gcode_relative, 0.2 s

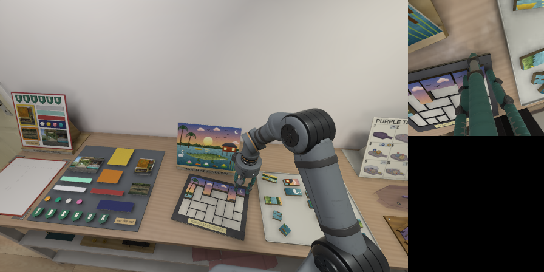R 502 56 34, 0 0 -100, 35 -94 0, 47. Base. Camera 23 178 777, 73 8 -67, 11 -99 0

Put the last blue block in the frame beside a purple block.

G91 G1 X0.4 Y-3.0 Z13.5 A0.1 B0.0 C0.5 S58.5
